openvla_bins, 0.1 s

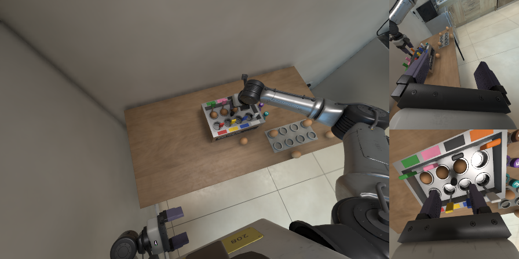R 217 -127 775, -4 11 99, 99 -15 5, 58. L -43 318 511, 94 -20 26, 15 96 23, 94. Base. Camera 900, 0 -34 -94

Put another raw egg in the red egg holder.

145 137 125 128 138 156 160 128 128 128 128 128 128 255 128 128 128
